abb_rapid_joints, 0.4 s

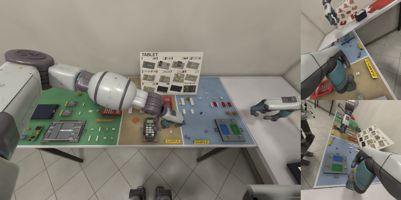R joints 111 101 -117 104 121 -60 -76, 414 -578 136, 1 0 -100, 43 90 1, 12, tips 24 35 133, 26 80 135, 9 54 93. L joints 90 28 -113 122 49 -38 28, 399 -125 43, 0 0 -100, -13 99 0, 16, tips 24 -33 133, 26 -83 135, 9 -54 93. Torso joints 554. Base. Head 0 53. Camera 122 0 666, 60 0 -80, 0 -100 0
T_ROB_R: MoveAbsJ [110.7,101.4,-116.7,104.2,121.3,-59.9,-76.0], vmax, fine, tool0;
T_ROB_R: g_MoveTo 11.5;
T_ROB_R: Set_thumb [23.9,35.5,133.3];
T_ROB_R: Set_index [26.2,80.4,135.5];
T_ROB_R: Set_middle [8.9,54.4,93.0];
T_ROB_L: MoveAbsJ [89.9,28.2,-113.0,122.5,49.0,-37.8,27.8], vmax, fine, tool0;
T_ROB_L: g_MoveTo 15.6;
T_ROB_L: Set_thumb [24.0,-32.8,133.5];
T_ROB_L: Set_index [25.6,-83.4,135.4];
T_ROB_L: Set_middle [8.6,-54.2,92.6];
Set_torso [553.7];
Set_base [0.0,0.0,0.0];
Set_head [0.0,52.8];

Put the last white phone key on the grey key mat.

T_ROB_R: Set_thumb [23.9,36.0,133.3];
T_ROB_R: Set_index [26.4,79.7,135.4];
T_ROB_R: Set_middle [8.9,54.4,93.1];
T_ROB_L: MoveAbsJ [88.5,27.8,-113.7,122.1,47.7,-37.3,27.0], vmax, fine, tool0;
T_ROB_L: g_MoveTo 9.1;
T_ROB_L: Set_thumb [24.0,-36.3,133.5];
T_ROB_L: Set_index [26.1,-78.0,135.4];
T_ROB_L: Set_middle [8.6,-54.4,92.3];
